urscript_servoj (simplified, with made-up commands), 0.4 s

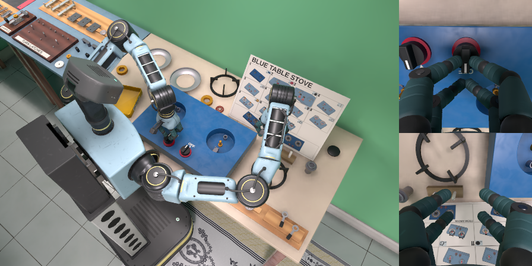R joints 94 58 -75 89 92 -108 -69, 501 -319 167, 0 0 -100, -18 98 0, 36, tips 19 -26 131, 19 26 131, -19 26 131, -19 -26 131. L joints 112 11 -93 120 -70 80 -153, 264 -29 112, -1 -1 -100, -18 98 0, 7, tips 19 11 131, 19 -11 131, -19 -5 130, -19 6 130. Torso joints 582. Base. Camera -67 -586 1120, 34 40 -85, 72 -69 -3
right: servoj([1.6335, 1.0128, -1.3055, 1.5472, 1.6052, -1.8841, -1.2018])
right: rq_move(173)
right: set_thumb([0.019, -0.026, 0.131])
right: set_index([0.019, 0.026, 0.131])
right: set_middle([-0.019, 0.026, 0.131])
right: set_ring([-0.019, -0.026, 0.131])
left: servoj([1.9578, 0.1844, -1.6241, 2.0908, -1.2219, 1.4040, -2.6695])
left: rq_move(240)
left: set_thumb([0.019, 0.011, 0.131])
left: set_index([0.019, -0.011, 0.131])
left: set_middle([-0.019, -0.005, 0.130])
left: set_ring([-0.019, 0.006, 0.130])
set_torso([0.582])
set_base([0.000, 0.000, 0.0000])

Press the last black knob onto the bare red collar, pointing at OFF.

right: rq_move(172)
right: set_thumb([0.019, -0.027, 0.131])
right: set_index([0.019, 0.027, 0.131])
left: servoj([1.9495, 0.1859, -1.6350, 2.0982, -1.2359, 1.3946, -2.6656])
left: rq_move(255)
left: set_thumb([0.019, 0.001, 0.126])
left: set_index([0.019, 0.005, 0.123])
left: set_middle([-0.019, 0.008, 0.123])
left: set_ring([-0.019, -0.008, 0.123])
